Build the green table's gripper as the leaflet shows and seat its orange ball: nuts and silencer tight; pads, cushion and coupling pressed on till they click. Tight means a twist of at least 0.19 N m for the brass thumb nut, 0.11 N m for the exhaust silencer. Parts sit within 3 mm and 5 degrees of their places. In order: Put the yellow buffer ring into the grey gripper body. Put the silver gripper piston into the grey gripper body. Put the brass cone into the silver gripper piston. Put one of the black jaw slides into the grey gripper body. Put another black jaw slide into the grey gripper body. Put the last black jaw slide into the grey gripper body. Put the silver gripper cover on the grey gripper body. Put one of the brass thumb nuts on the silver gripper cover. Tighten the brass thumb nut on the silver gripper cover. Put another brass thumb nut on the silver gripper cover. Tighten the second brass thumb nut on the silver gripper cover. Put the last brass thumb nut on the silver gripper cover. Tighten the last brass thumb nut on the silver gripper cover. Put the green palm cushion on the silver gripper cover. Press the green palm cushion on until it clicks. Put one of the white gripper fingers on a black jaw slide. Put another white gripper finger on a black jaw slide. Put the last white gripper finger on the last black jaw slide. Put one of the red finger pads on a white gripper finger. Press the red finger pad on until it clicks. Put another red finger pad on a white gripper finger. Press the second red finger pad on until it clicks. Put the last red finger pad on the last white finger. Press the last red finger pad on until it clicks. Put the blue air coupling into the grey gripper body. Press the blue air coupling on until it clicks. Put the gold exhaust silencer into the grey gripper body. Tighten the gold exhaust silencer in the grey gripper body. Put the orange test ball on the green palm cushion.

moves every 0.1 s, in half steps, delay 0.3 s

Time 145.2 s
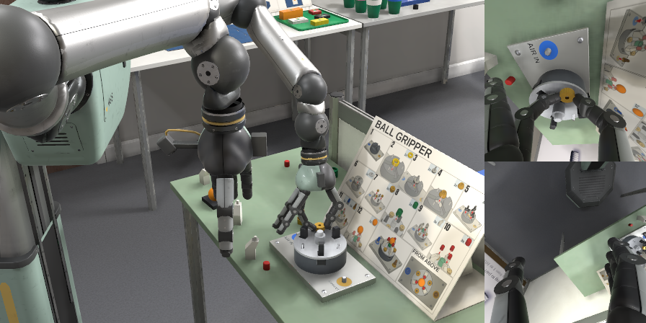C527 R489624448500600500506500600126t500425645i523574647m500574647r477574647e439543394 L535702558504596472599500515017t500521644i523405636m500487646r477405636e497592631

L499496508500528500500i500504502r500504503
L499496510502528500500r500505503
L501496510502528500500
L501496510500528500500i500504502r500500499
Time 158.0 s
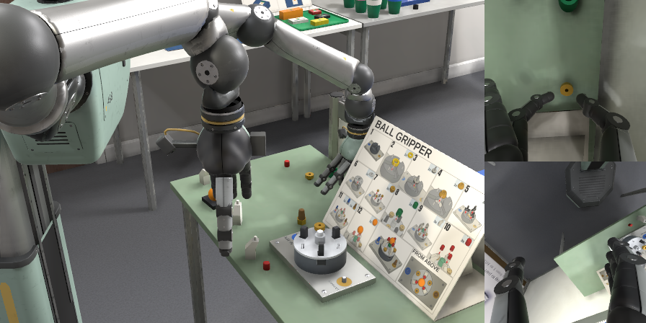C527 R488624449501600500506500600126t500425645i523574647m500574647r477574647e439543394 L567712618500600500596500528034t500527645i523398630m500475647r477398629e502600618

L496504500
hold
hold
Lt500499500m500502500
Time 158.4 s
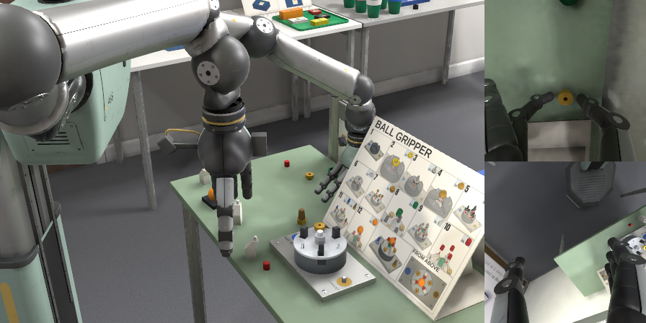C527 R489624449500600500506500600126t500425645i523574647m500574647r477574647e439543394 L568718619500600500596500529034t500527645i523398630m500475647r477398629e502606614

Lt500496500m500505500
hold
Lt500496500m500505500
Lt500496500m500505500
Lt500496500m500505500
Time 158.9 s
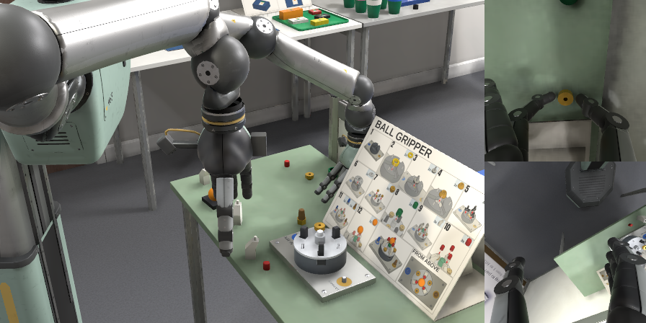C527 R489624449500600500506500600126t500425645i523574647m500574647r477574647e439543394 L568718619500600500596500529030t500525645i523398630m500478647r477398629e502606613

Lt500496500m500502500
Lt500499500m500504499
Lt500496499i500502502m500509497r500504503
Lt500493497i500506505m500514494r500506505
Li500508506m500513495r500506505
